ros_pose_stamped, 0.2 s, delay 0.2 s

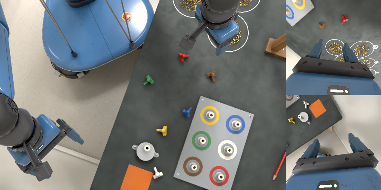R 583 -215 943, 44 8 -89, 36 -93 9, 94. L 479 237 911, 14 12 -98, -98 -11 -15, 65. Camera 606 -24 1608, -10 6 -99, 43 90 1
right_pose: {position: {x: 0.5826, y: -0.2152, z: 0.9435}, orientation: {x: 0.954, y: 0.191, z: 0.231, w: 0.003}}
right_gripper: {position: 0.0940}
left_pose: {position: {x: 0.4789, y: 0.2368, z: 0.9110}, orientation: {x: -0.744, y: 0.662, z: -0.013, w: 0.091}}
left_gripper: {position: 0.0650}

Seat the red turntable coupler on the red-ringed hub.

right_pose: {position: {x: 0.5827, y: -0.2153, z: 0.9434}, orientation: {x: 0.954, y: 0.191, z: 0.231, w: 0.003}}
left_pose: {position: {x: 0.4776, y: 0.2242, z: 0.9074}, orientation: {x: -0.509, y: 0.853, z: 0.057, w: 0.099}}
left_gripper: {position: 0.0550}
